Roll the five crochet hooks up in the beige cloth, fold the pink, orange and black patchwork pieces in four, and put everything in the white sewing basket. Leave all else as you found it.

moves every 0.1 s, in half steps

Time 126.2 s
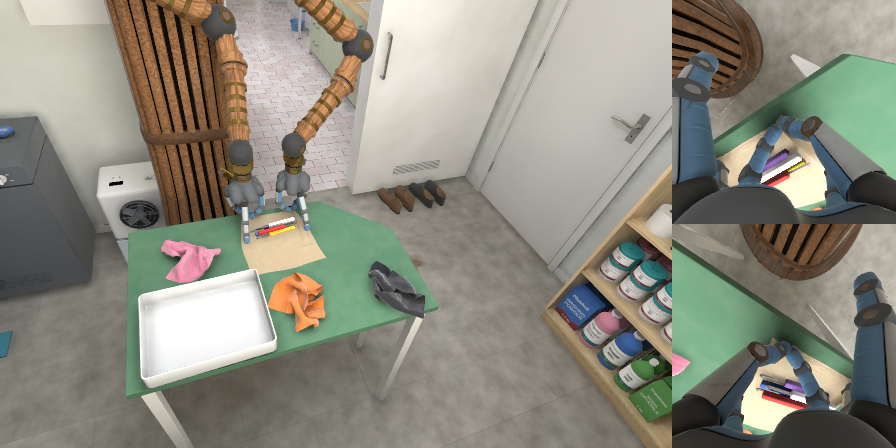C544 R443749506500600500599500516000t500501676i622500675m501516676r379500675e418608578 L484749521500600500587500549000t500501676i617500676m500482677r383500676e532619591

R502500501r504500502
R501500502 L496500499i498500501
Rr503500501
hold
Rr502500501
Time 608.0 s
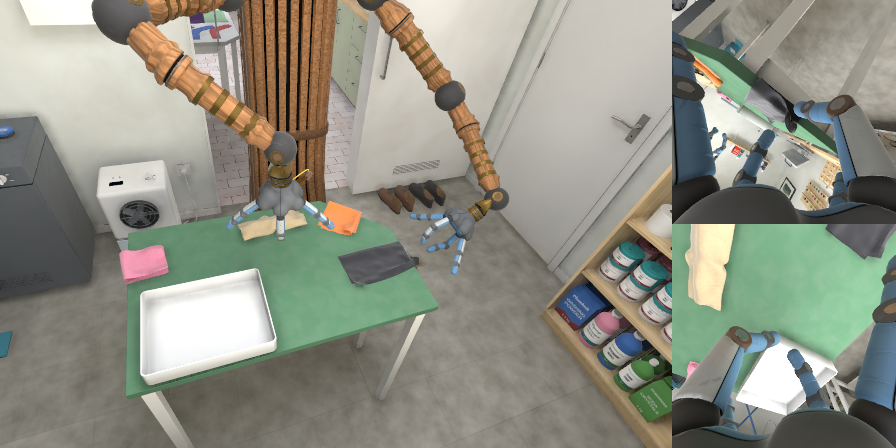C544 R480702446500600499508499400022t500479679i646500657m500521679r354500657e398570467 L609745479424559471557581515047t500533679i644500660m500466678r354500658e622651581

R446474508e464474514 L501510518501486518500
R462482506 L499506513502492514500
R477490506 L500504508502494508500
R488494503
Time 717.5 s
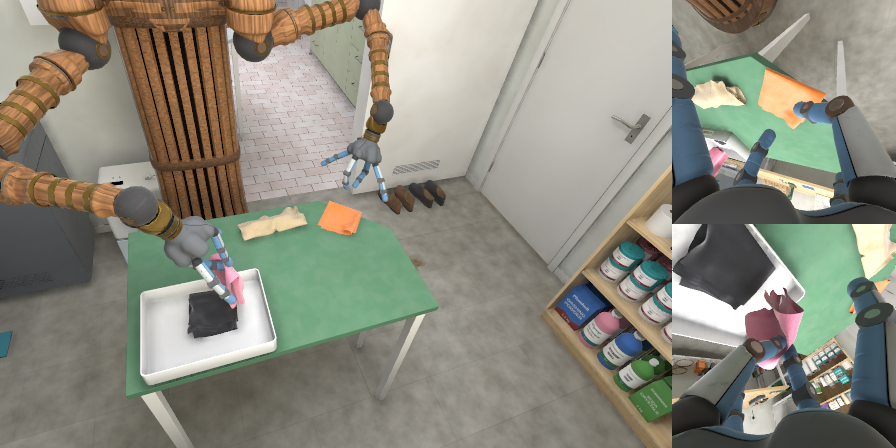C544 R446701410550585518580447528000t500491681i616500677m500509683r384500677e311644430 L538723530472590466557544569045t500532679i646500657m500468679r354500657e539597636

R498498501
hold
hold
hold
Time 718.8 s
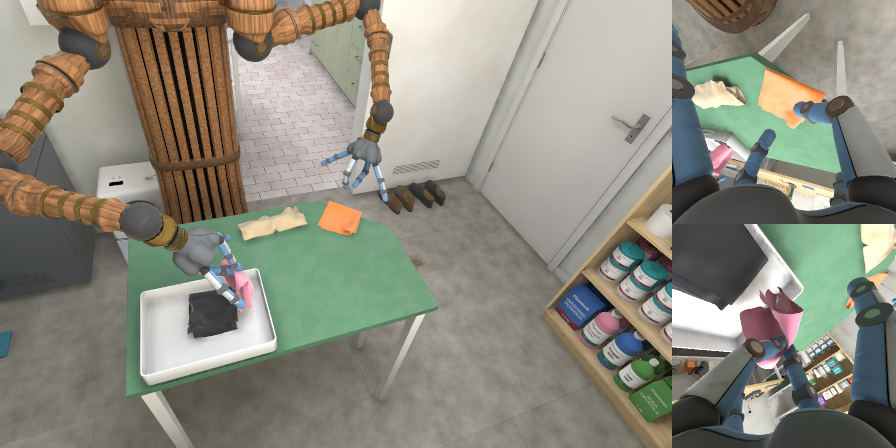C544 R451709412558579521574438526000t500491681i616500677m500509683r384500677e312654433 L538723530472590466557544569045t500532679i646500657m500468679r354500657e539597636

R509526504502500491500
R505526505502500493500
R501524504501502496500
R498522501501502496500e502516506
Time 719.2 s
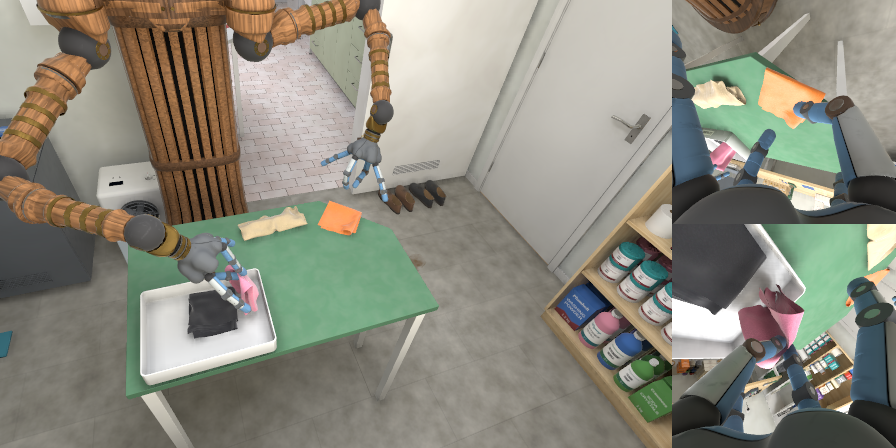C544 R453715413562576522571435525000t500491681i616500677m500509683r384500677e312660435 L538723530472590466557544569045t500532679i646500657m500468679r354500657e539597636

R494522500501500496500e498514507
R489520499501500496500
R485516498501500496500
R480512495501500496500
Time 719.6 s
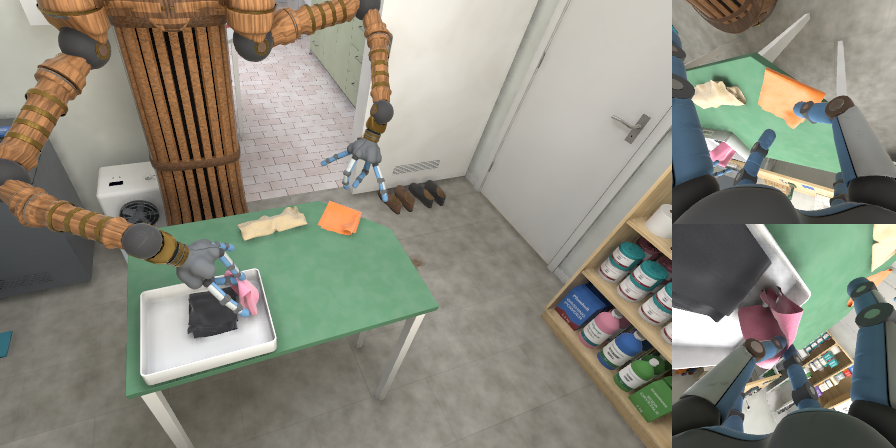C544 R452719412564573522569432524000t500491681i616500677m500509683r384500677e310664437 L538723530472590466557544569045t500532679i646500657m500468679r354500657e539597636

R478510494
R478512494501500498500
R478512496
R476510494
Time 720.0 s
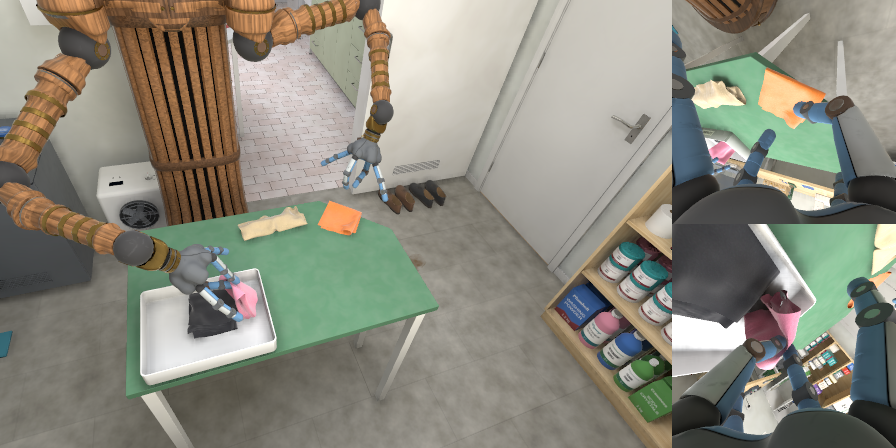C544 R448722411565572523568431524000t500491681i616500677m500509683r384500677e307667439 L538723530472590466557544569045t500532679i646500657m500468679r354500657e539597636

R476508494
R476510494
R476510494e487502506
R475510492e488500503
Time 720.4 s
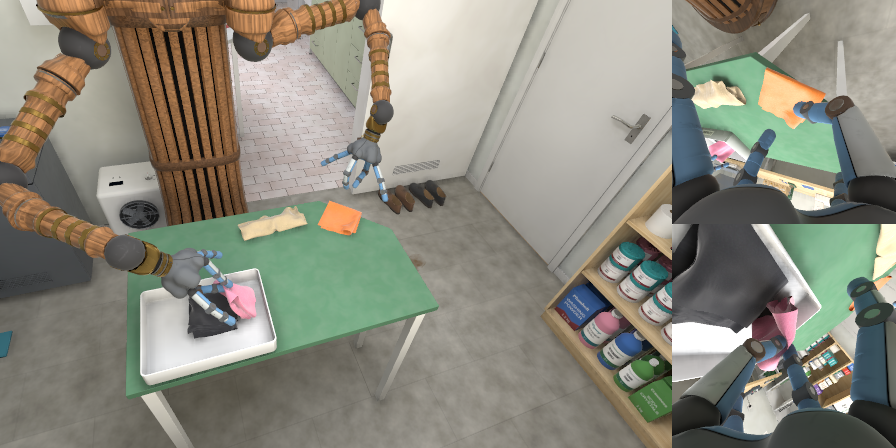C544 R443725409566572523568431524000t500491681i616500677m500509683r384500677e304668441 L538723530472590466557544569045t500532679i646500657m500468679r354500657e539597636

R476510494e491502505
R476512494
R476514494499500502500
R478514494
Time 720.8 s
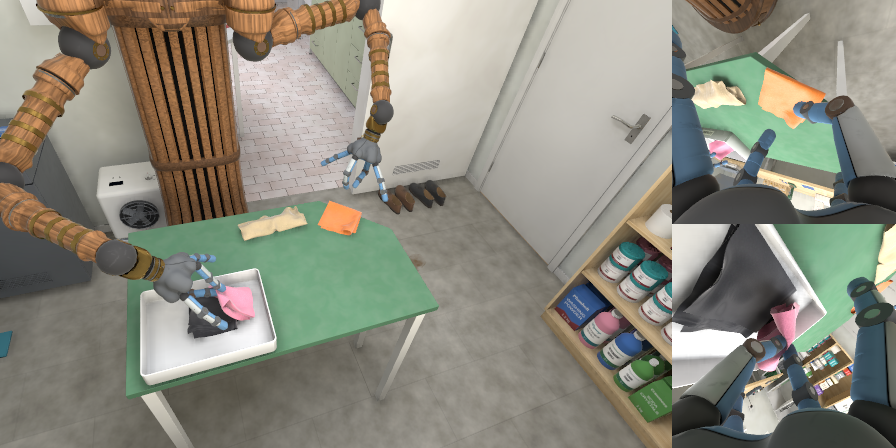C544 R438727407565573523568431524000t500491681i616500677m500509683r384500677e301669442 L538723530472590466557544569045t500532679i646500657m500468679r354500657e539597636

R480514495499500502500
R478514496
R478512496499500502500
R480510495
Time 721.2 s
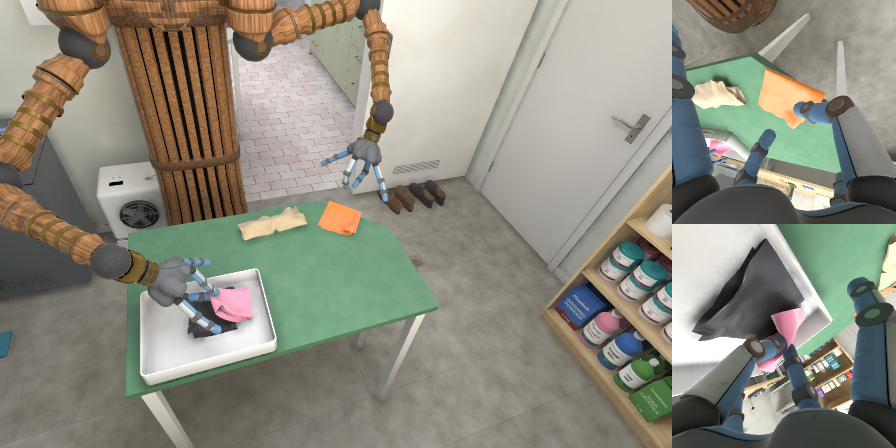C544 R434731406564574522570432524000t500491681i616500677m500509683r384500677e299670444 L538723530472590466557544569045t500532679i646500657m500468679r354500657e539597636

R486508495501500502500
R491504498
hold
R496500501
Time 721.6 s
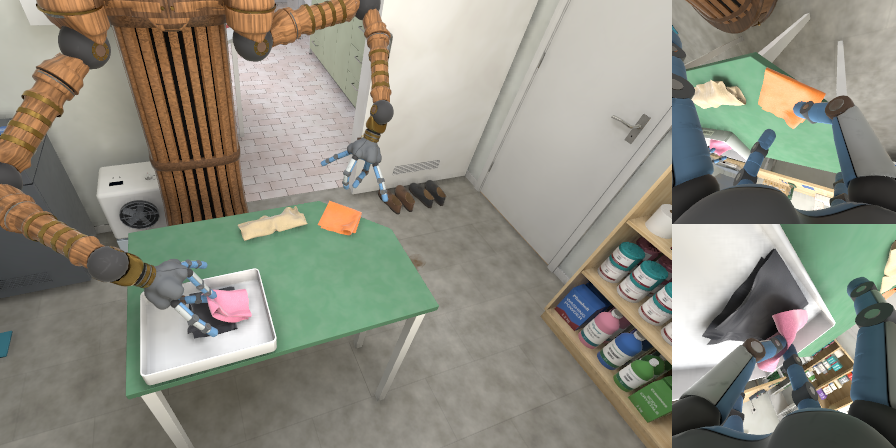C544 R432732405563574522570433524000t500491681i616500677m500509683r384500677e299670444 L538723530472590466557544569045t500532679i646500657m500468679r354500657e539597636

hold
hold
R495498503
R493500506
R490502511e494498500
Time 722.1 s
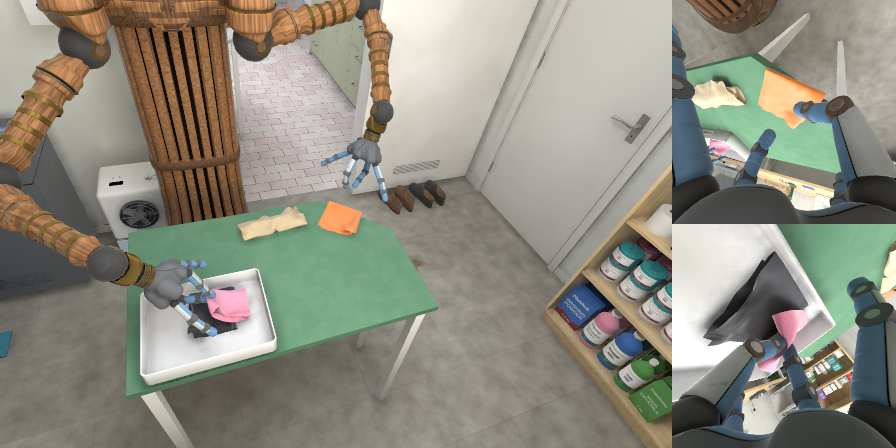C544 R431733405563574522570433524000t500491681i616500677m500509683r384500677e298671444 L538723530472590466557544569045t500532679i646500657m500468679r354500657e539597636

R489504513
R487506514
R487506512
R488508509
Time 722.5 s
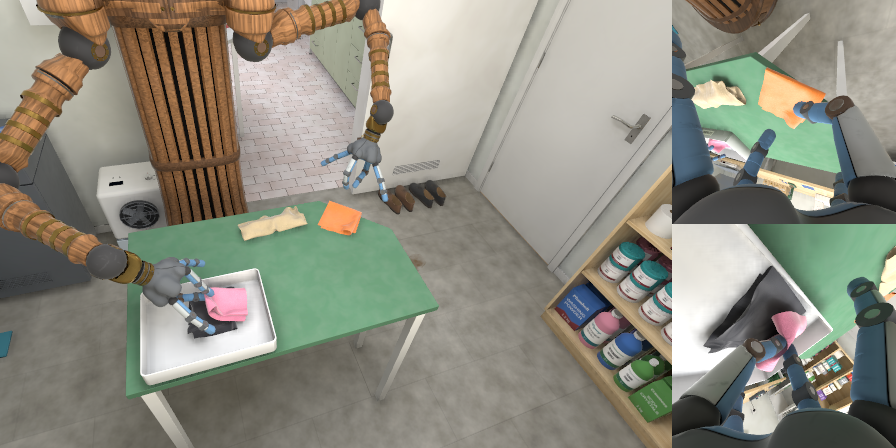C544 R429734408563574522570433524000t500491681i616500677m500509683r384500677e295671446 L538723530472590466557544569045t500532679i646500657m500468679r354500657e539598636

R491512505
R492514500
R491514498
R495514495
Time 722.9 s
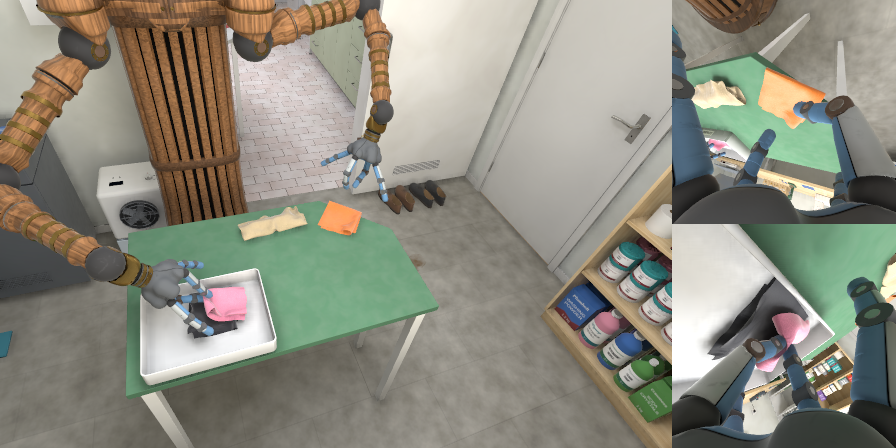C544 R428737408563574522570433524000t500491681i616500677m500509683r384500677e295673447 L538723530472590466557544569045t500532679i646500657m500468679r354500657e539598636

R495512491
R496510486
R498508486498500501500
R501508487497500503500
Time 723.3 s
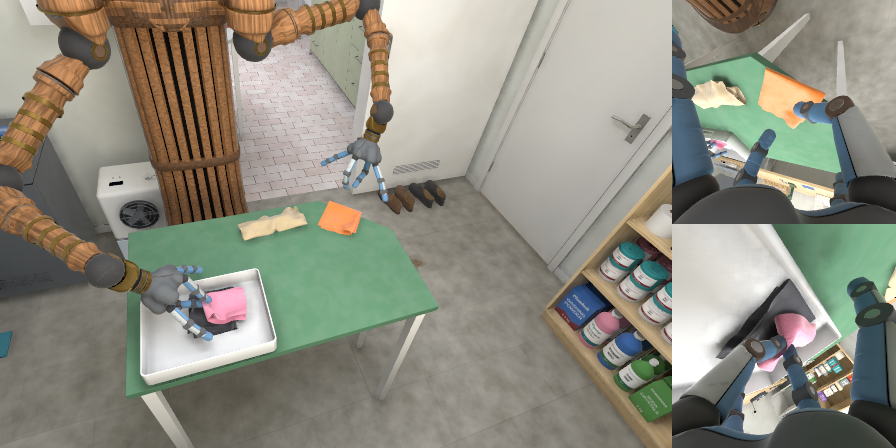C544 R427740406563574522570433524000t500491681i616500677m500509683r384500677e296674447 L538723530472590466557544569045t500532679i646500657m500468679r354500657e539598636

R501506487497500505500
R499504490
R498504494499500502500
R498502499e507492494
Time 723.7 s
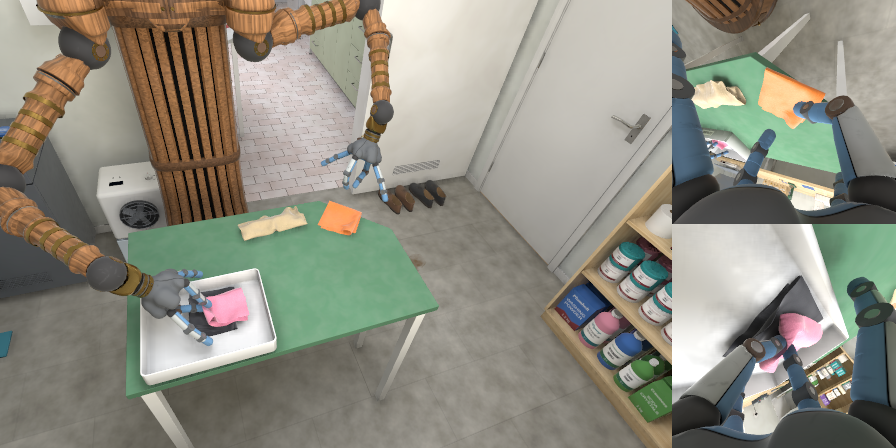C544 R428742403561576521572435525000t500491681i616500677m500509683r384500677e299673445 L538723530472590466557544569045t500532679i646500657m500468679r354500657e539598636

hold
hold
hold
hold
Rt500518489i503500499m500471483r497500499
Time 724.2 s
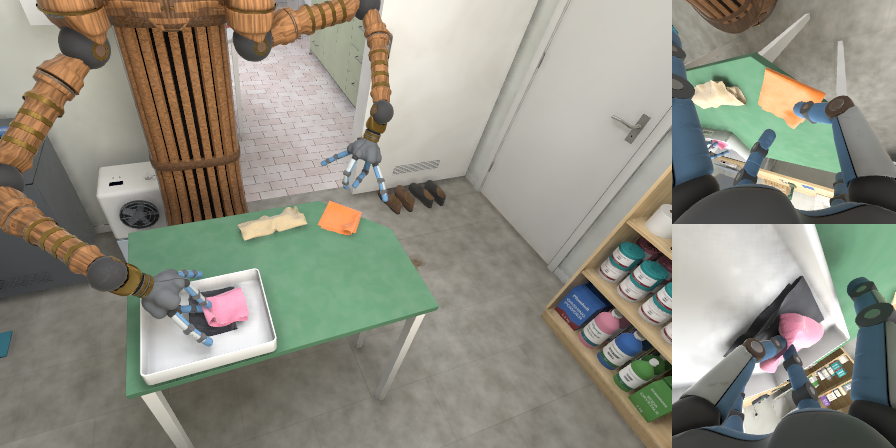C544 R428742403561577521572436526000t500491681i616500677m500509683r384500677e299672445 L538723530472590466557544569045t500532679i646500657m500468679r354500657e539597636

Rt500507494i514500492m500485491r486500492
Rt500495497i517500490m500503495r483500491
Rt500490498i521500487m500509495r479500487
Rt500489500i520500486m500511495r482500487
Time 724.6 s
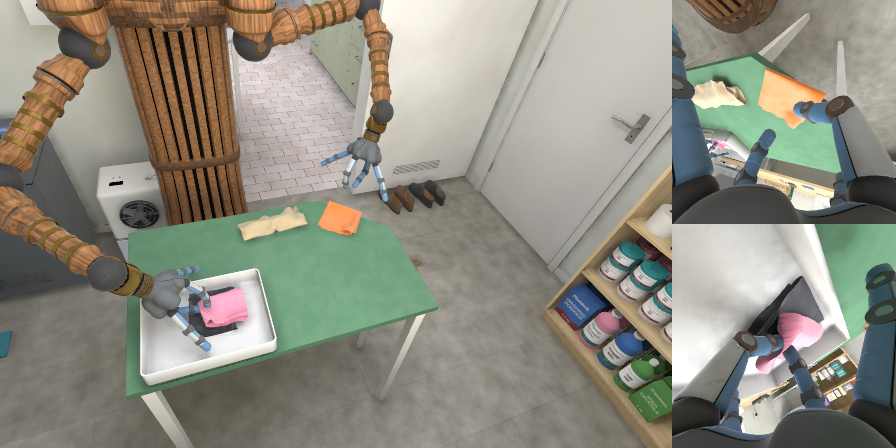C544 R428742403561577521572436526007t500485678i636500666m500512678r364500666e299672445 L538723530472590466557544569045t500532679i646500657m500468679r354500657e539597636

Ri513500490m500511498r487500490
Rt500498501i507500494m500505501r492500493
Rm500501501
Rt500501500
hold
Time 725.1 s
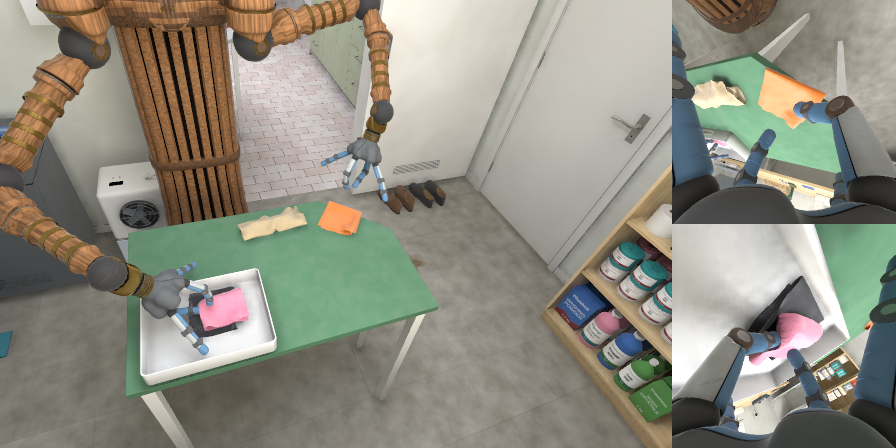C544 R428742403561577521572436526018t500481679i646500657m500519678r354500657e299672445 L538723530472590466557544569045t500532679i646500657m500468679r354500657e539597636

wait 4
R496498501
R494496500501500502500
R491494498499500504500
R487492499498500507500
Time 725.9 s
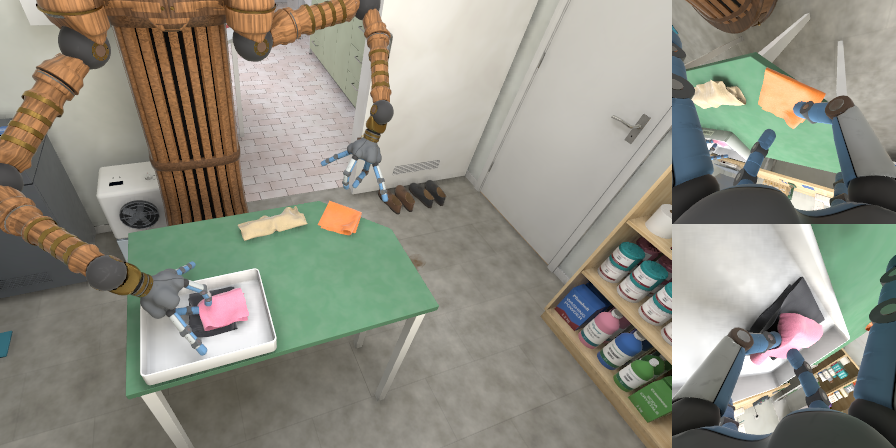C544 R427741403559578521574437526018t500481679i646500657m500519678r354500657e298671444 L538723530472590466557544569045t500532679i646500657m500468679r354500657e539597636

R485492498496500509500
R482490496496500509500
R483486498496500509500
R483482498496500509500
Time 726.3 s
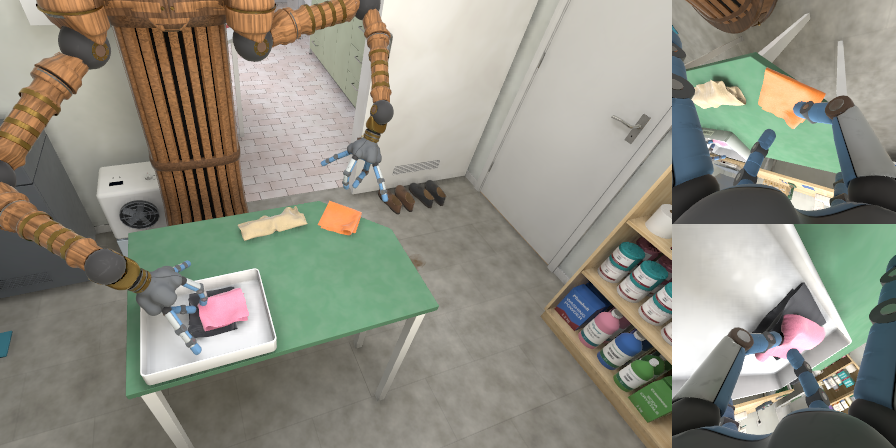C544 R423739402553583518578444527018t500481679i646500657m500519678r354500657e297667442 L538723530472590466557544569045t500532679i646500657m500468679r354500657e539597636

R483476498496500509500
R484472500496500509500
R485470500497500511500e500462484
R486468502497500511500e502460483
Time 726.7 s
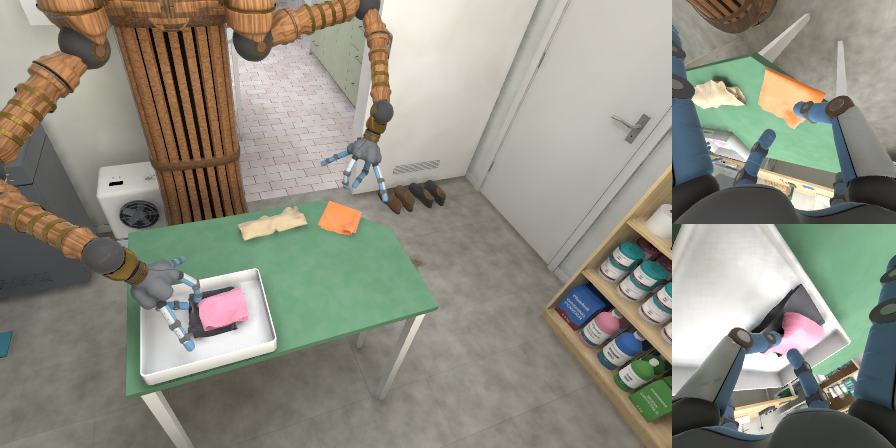C544 R420733401547587516582451529018t500481679i646500657m500519678r354500657e296660440 L538723530472590466557544569045t500532679i646500657m500468679r354500657e539597636

R486462504496500509500e500460484
R486456504498500509500
R488450508499498511500
R488444509497498511500
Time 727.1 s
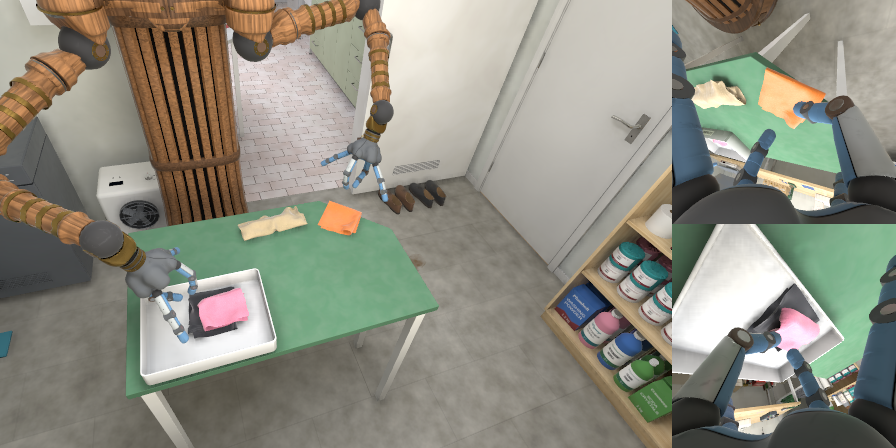C544 R418724402540591514586458530018t500481679i646500657m500519678r354500657e295651437 L538723530472590466557544569045t500532679i646500657m500468679r354500657e539598636

R490444509497500511500
R489446507497500511500e506448484
R491454506496500509500
R491468506
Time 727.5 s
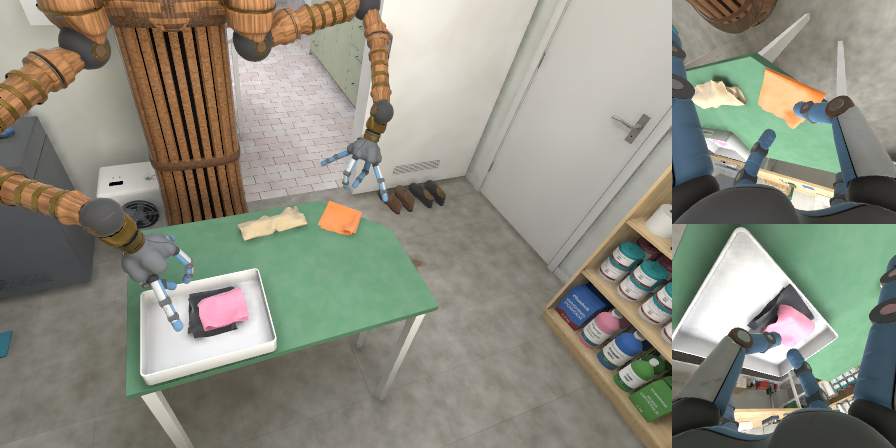C544 R416714403533594511588465531018t500481679i646500657m500519678r354500657e295641434 L538723530472590466557544569045t500532679i646500657m500468679r354500657e539597636

R495482503501500502500
hold
hold
hold
hold
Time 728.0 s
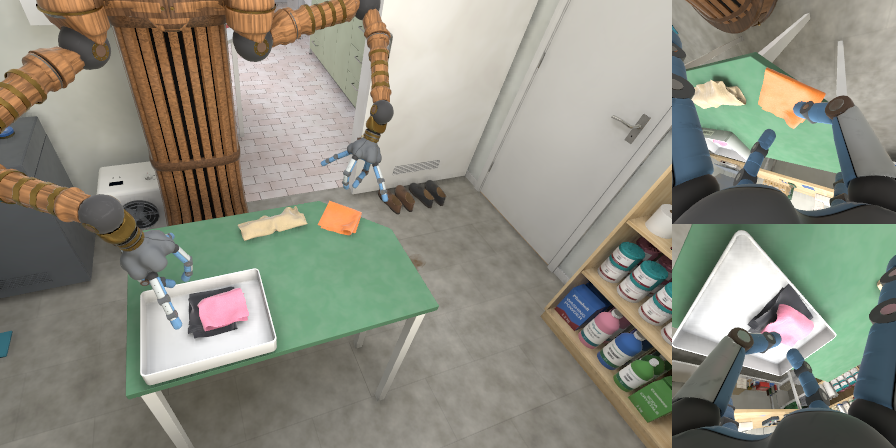C544 R416712403532594512589466531018t500481679i646500657m500519678r354500657e295639433 L538723530472590466557544569045t500532679i646500657m500468679r354500657e539597636

R496496509498496501500
R493494519497492503500
R490490534495486503500
R490484546493482504500
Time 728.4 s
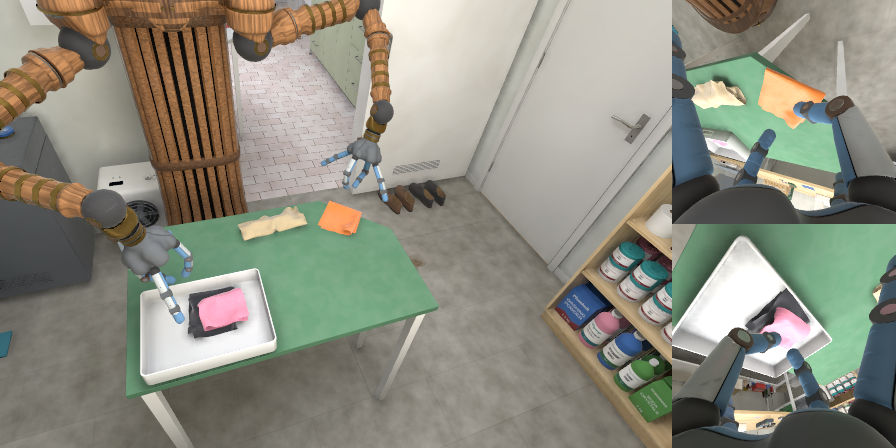C544 R415711407530595511587468537018t500481679i646500657m500519678r354500657e294638433 L538723530472590466557544569045t500532679i646500657m500468679r354500657e539597636

R487480557491476505500e495474497
R486478564489472507500e497470497
R485478566490472509500e501472496
R485478568492472508500e503472495
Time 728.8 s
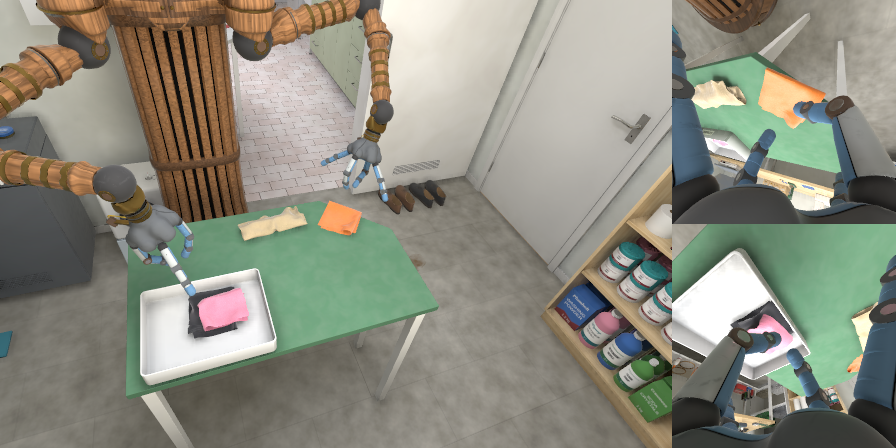C544 R412707420524597509580476555018t500481679i646500657m500519678r354500657e292632433 L538723530472590466557544569045t500532679i646500657m500468679r354500657e539597636

R485480568491472506500e501472496
R485480566491472506500e501472496
R483486569493472504500e499480498
R483492569495472503500e498486499
